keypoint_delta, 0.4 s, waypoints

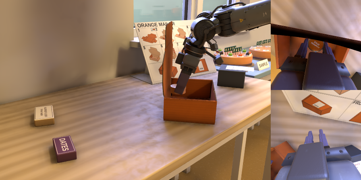R 222 262 1192, -30 93 21, 58 0 81, 24. L 152 279 906, -31 95 6, 20 1 98, 52. Base. Camera 1133, 0 30 95, 100 0 0

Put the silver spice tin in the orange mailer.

R501499501498500500499500500 L501552502502500512498501491 B500500500
